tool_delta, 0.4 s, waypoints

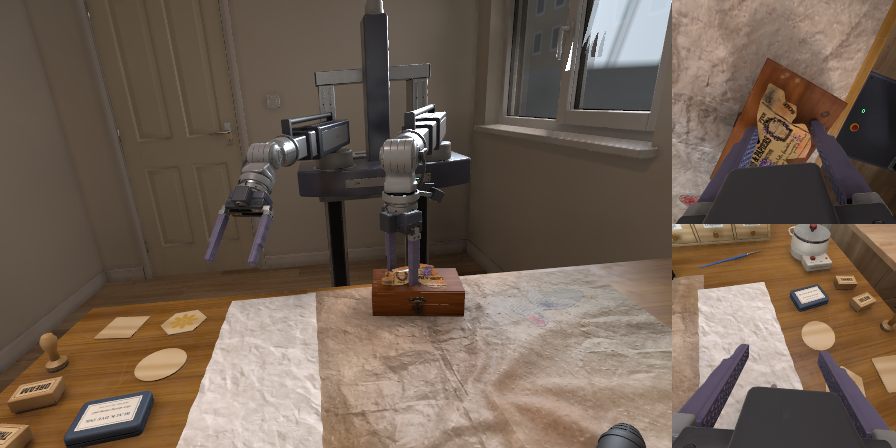R -213 259 628, -21 65 -73, -96 0 28, 80. L 112 342 684, 1 100 1, -45 0 89, 61. Camera 411, -2 31 95, 100 7 0

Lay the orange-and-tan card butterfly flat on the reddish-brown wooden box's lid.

R500500500 L500500499500500500518
